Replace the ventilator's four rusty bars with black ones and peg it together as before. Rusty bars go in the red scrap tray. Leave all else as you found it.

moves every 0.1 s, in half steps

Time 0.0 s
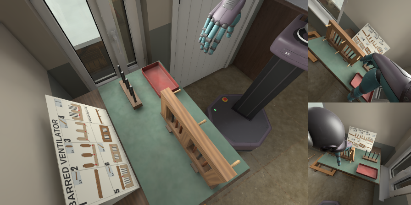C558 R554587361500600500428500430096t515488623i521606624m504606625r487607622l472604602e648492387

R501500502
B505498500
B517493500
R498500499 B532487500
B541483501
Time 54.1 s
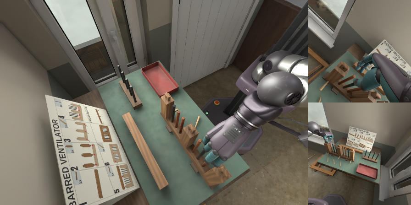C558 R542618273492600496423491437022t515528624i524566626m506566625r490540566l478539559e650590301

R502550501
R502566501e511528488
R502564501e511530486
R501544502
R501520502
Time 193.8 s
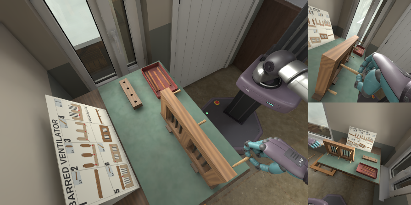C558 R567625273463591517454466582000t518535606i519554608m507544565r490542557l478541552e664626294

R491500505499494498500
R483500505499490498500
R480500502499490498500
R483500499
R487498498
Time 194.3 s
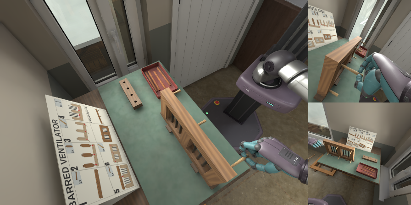C558 R564626273463592515449466579000t518535606i519554608m507544565r490542557l478541552e663625294

R489498497
hold
hold
hold
hold
R491500498
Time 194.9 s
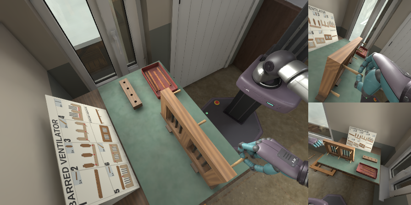C558 R563625273463592515449466579000t518535606i519554608m507544565r490542557l478541552e662625294

R484500494
R476500490
R476500490
R476500488
R476500490
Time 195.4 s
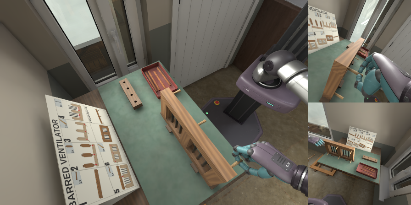C558 R558626270463592515449466579000t518535606i519554608m507544565r490542557l478541552e658624293

hold
R491498498
hold
Rt499505497i501496499
hold
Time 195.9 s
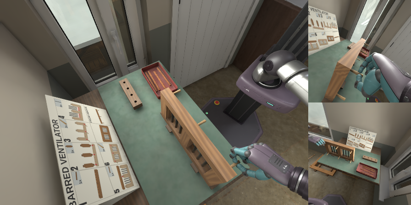C558 R557626269463592515449466579000t517535606i519554608m507544565r490542557l478541552e655623292

hold
R501498502t500502499i500498499
R501496502t501500500i500500499
Rt501497500i500502499
Rt500495500i499504499
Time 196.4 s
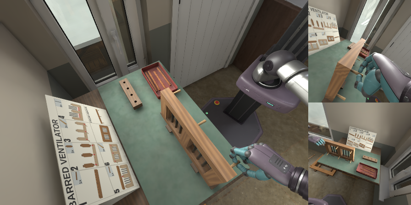C558 R557625269463592515449466579001t518533606i519555608m507544565r490542557l478541552e655623292

Rt500492501i499510500m500500502r500500502l500500502
Rt500497500m500499505l500500503
Rm500499507r501497504l500499503
Rr501497504l500500503
R516496512t499490501i498512500m499500504r500498504
